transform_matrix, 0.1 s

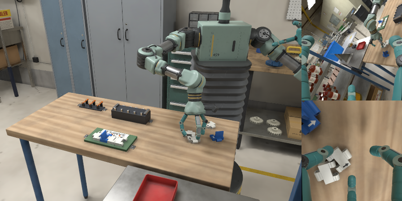R 578 -211 950, 32 3 -95, 57 -81 16, 77, tips 0 -47 147, 40 23 147, -41 24 146. L 377 221 1320, 49 -86 -12, -83 -42 -37, 142, tips 0 82 147, 71 -41 147, -71 -41 147. Base. Camera 1535 -383 1571, -90 -2 -43, -2 100 -1
right matrix: 0.761 0.566 0.317 0.578 0.588 -0.808 0.031 -0.211 0.274 0.163 -0.948 0.950; gripper: 0.077; thumb: 0.000 -0.047 0.147; index: 0.040 0.023 0.147; middle: -0.041 0.024 0.146
left matrix: -0.265 -0.828 0.494 0.377 -0.278 -0.425 -0.862 0.221 0.923 -0.365 -0.117 1.320; gripper: 0.142; thumb: 0.000 0.082 0.147; index: 0.071 -0.041 0.147; middle: -0.071 -0.041 0.147
base: 0.000 0.000 0.000

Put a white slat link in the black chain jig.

right matrix: 0.746 0.584 0.321 0.580 0.605 -0.795 0.041 -0.208 0.279 0.163 -0.946 0.941; thumb: 0.000 -0.046 0.147; middle: -0.040 0.024 0.146
left matrix: -0.266 -0.828 0.494 0.377 -0.278 -0.424 -0.862 0.221 0.923 -0.367 -0.117 1.320
